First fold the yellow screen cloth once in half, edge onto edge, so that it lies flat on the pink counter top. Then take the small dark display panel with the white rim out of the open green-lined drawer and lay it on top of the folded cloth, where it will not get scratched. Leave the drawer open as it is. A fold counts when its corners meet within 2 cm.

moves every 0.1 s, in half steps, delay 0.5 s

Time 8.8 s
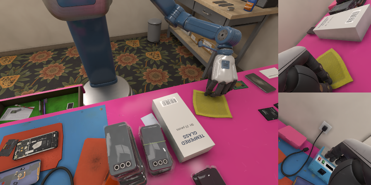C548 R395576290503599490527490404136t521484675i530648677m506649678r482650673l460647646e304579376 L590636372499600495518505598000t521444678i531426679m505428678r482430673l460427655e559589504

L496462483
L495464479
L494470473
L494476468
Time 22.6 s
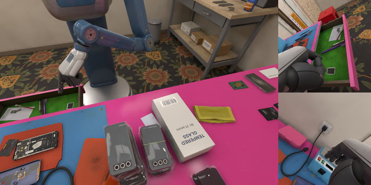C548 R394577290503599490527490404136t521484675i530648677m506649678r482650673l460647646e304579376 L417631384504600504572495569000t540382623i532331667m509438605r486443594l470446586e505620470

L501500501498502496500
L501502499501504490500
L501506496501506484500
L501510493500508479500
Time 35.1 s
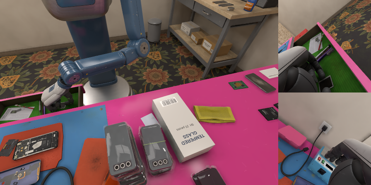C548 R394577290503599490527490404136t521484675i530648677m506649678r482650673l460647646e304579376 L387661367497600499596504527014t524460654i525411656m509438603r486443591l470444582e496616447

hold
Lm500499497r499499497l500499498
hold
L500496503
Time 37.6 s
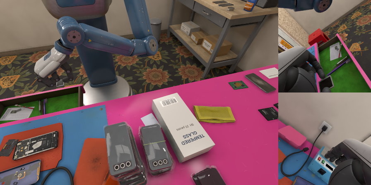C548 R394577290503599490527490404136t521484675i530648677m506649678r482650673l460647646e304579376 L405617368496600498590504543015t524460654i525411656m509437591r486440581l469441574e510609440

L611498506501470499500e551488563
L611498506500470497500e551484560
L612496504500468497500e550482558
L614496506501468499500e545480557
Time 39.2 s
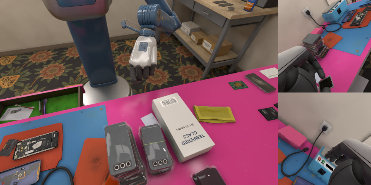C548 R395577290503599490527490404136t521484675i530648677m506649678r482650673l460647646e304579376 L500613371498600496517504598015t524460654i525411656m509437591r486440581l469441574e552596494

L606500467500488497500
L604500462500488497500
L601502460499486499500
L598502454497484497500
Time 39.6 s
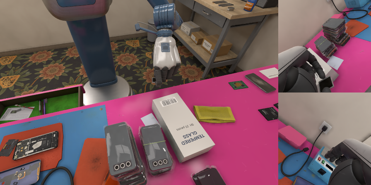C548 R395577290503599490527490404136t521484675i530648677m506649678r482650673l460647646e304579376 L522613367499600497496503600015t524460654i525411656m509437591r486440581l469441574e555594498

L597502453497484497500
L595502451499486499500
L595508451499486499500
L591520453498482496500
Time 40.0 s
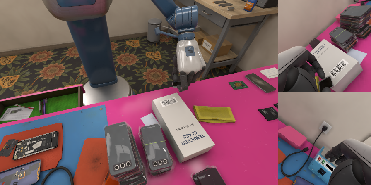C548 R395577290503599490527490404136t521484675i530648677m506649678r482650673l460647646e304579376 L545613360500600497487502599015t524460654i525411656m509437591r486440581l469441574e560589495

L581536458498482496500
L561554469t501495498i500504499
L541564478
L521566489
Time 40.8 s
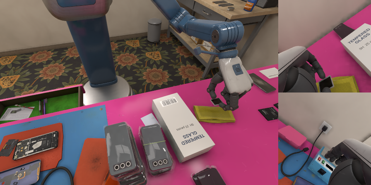C548 R395577290503599490527490404136t521484675i530648677m506649678r482650673l460647646e304579376 L585622341500600498466502594015t524460654i525410656m509437591r486440581l469441574e561587478

hold
hold
hold
hold
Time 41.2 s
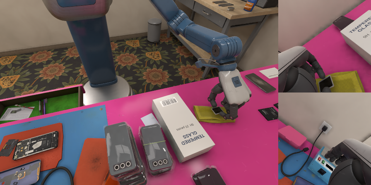C548 R395576290503599490527490404136t521484675i530648677m506649678r482650673l460647646e304579376 L589634339500600497466503594015t525459654i525410657m509437591r486440581l469441574e559589477

hold
L496496502
L494496500
hold
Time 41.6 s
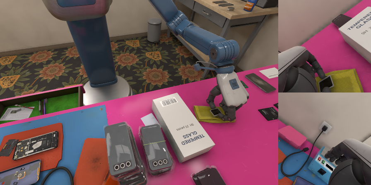C548 R395577290503599490527490404136t521484675i530648677m506649678r482650673l460647646e304579376 L588636339501600497466503594015t525459654i525410657m509437591r486440581l469441574e558590478

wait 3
L499500504
L499504504
L499506504
L499506504
L499508504
L497508503t500496499i501505498
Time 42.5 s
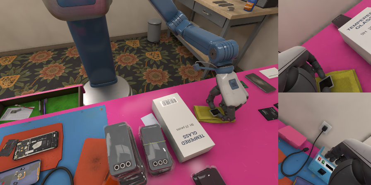C548 R395577290503599490527490404136t521484675i530648677m506649678r482650673l460647646e304579376 L588636339501600497466503594015t525459654i525410657m509437591r486440581l469441574e558591478

L499506501
L499504501
L499502501
hold
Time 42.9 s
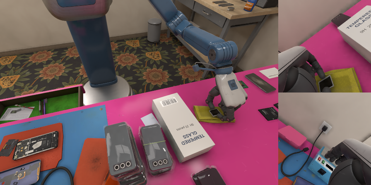C548 R395577290503599490527490404136t521484675i530648677m506649678r482650673l460647646e304579376 L588638340501600497466503594015t525459654i525410657m509437591r486440581l469441574e557591478

hold
hold
Lt500497499i501503499m500501502r500501501l501501501
Lt500500499i500498499m500501507r500501502l501502505
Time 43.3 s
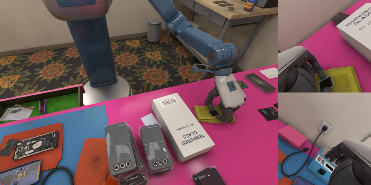C548 R395577290503599490527490404136t521484675i530648677m506649678r482650673l460647646e304579376 L588640340501600497466503594015t525460655i525411657m509437591r486440581l469441574e557591479

Lt499503500i499494500m500500509r500502509l500501504
Lt499504501i499493500m500500509r500501506l501502508
Lt499504500m500501508l501501506
Lt500502500r500500503l501502504
Ll500500502
Lr500500503l500500501
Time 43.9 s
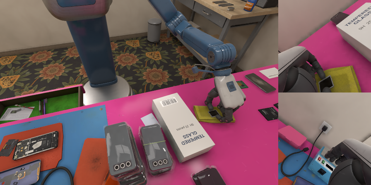C548 R395577290503599490527490404136t521484675i530648677m506649678r482650673l460647646e304579376 L588640340501600497466503594015t525460654i525410657m509438594r486441583l470442576e557592479

Lr500501502
Lr500501502
hold
hold
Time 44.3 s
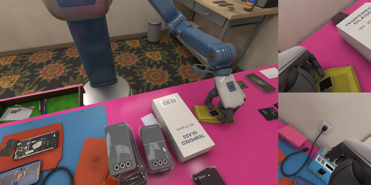C548 R395577290503599490527490404136t521484675i530648677m506649678r482650673l460647646e304579376 L588640340501600497466503594021t524464654i524404657m509439605r486442590l470444584e557592479

L499484501
L499470501
L499454501
L496442504
L491428510
L483422522
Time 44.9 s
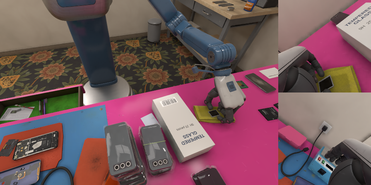C548 R395577290503599490527490404136t521484675i530648677m506649678r482650673l460647646e304579376 L588640340501600497466503594022t524464655i524403657m509439606r486443594l470445585e557592479

L471426538
L460434553
L455452562501500501500
L452468562
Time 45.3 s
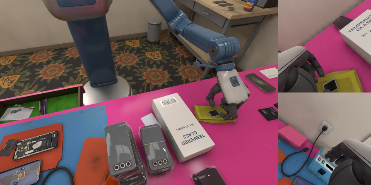C548 R395577290503599490527490404136t521484675i530648677m506649678r482650673l460647646e304579376 L588634340501600497466504594022t524464655i524403657m509439606r486443594l470445585e559589479

L455480559e496504540
L461484551
L467488543
L473490535
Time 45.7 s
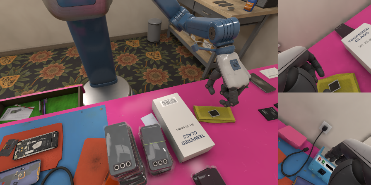C548 R395577290503599490527490404136t521484675i530648677m506649678r482650673l460647646e304579376 L582617347502600496466504594022t524464655i524403657m509439606r486443594l470445585e563586485

L484494521
L493498507
hold
hold
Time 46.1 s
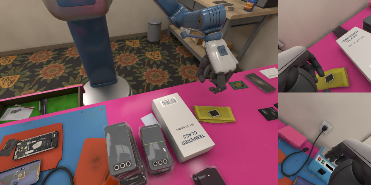C548 R395577290503599490527490404136t521484675i530648677m506649678r482650673l460647646e304579376 L573611359502600495466505594022t524464655i524403657m509439606r486443594l470445585e562586496

hold
hold
hold
hold
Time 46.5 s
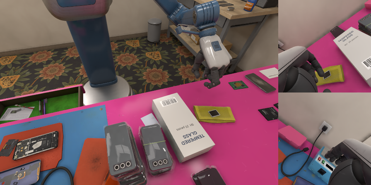C548 R395576290503599490527490404136t521484675i530648677m506649678r482650673l460647646e304579376 L570610364502600496466504594022t524464655i524403657m509439606r486443594l470445585e562586500

hold
hold
hold
hold
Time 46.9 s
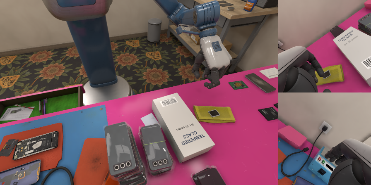C548 R395577290503599490527490404136t521484675i530648677m506649678r482650673l460647646e304579376 L570610364501600497466503594022t524464655i524403657m509439606r486443594l470445585e562586500

hold
hold
hold
hold
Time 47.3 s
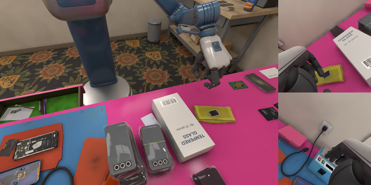C548 R395577290503599490527490404136t521484675i530648677m506649678r482650673l460647646e304579376 L570610364501600497466503594022t524464655i524403657m509439606r486443594l470445585e562586500

hold
hold
hold
hold
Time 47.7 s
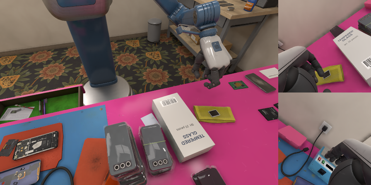C548 R395577290503599490527490404136t521484675i530648677m506649678r482650673l460647646e304579376 L570610364501600497466503594022t524464655i524403657m509439606r486443594l470445585e562586500

done
